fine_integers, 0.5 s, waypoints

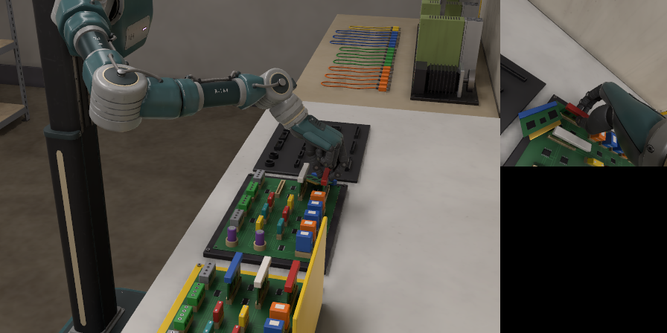R 619 -184 73, 9 1 -100, 100 2 9, 9, tips 15 35 124, 24 58 126, 7 58 126, -10 43 56, -22 42 51. Base. Camera 792 -1431 697, -24 87 -44, 96 26 0
61898,-18387,7256,21620,22050,1105,865,1489,3475,12438,2385,5838,12595,672,5842,12565,-1033,4276,5583,-2219,4185,5109,0,0,0

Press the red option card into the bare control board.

61848,-18322,11571,21583,22075,1089,2802,1469,2238,12447,2302,7007,12595,665,7016,12564,-1033,4176,5783,-2219,4185,5409,5,24,-3
